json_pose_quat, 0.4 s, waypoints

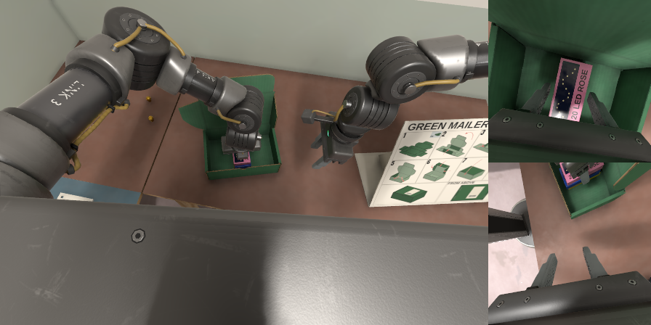R 391 -173 183, 0 18 -98, 100 0 0, 50. L 463 38 51, 29 5 -96, 18 -98 0, 71. Base. Camera 110 3 741, 41 3 -91, 6 -100 0
{"right": {"position": [0.391, -0.173, 0.183], "rotation": [0.063, -0.704, -0.705, -0.062], "gripper": 0.050}, "left": {"position": [0.463, 0.038, 0.051], "rotation": [0.013, -0.985, -0.092, -0.147], "gripper": 0.071}, "base": [0.000, 0.000, 0.000]}

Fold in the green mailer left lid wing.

{"right": {"position": [0.391, -0.162, 0.176], "rotation": [0.076, -0.696, -0.710, -0.073]}, "left": {"position": [0.461, 0.038, 0.065]}}
